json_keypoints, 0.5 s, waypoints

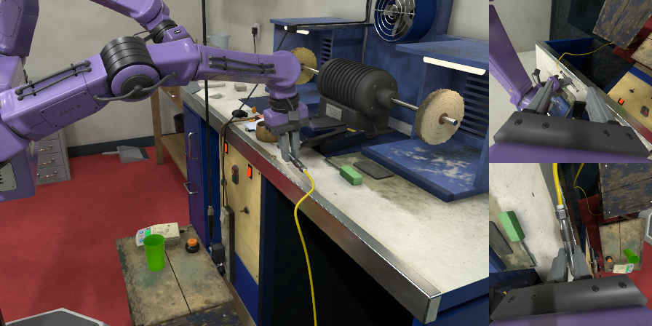R 702 -238 904, 18 1 -98, -98 9 -17, 15. L 514 -110 1075, 36 -61 -71, -8 73 -67, 63. Camera 230 -1045 1301, 36 84 -41, 92 -40 1
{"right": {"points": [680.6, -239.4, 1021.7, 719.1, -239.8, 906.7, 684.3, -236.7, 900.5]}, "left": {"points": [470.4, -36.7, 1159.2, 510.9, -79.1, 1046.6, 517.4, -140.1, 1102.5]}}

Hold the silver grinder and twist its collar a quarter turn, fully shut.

{"right": {"points": [624.6, -209.6, 1086.6, 655.8, -213.3, 970.4, 638.6, -203.1, 967.2]}, "left": {"points": [469.6, -68.2, 1075.9, 534.3, -144.8, 1000.9, 534.5, -174.9, 1065.9]}}
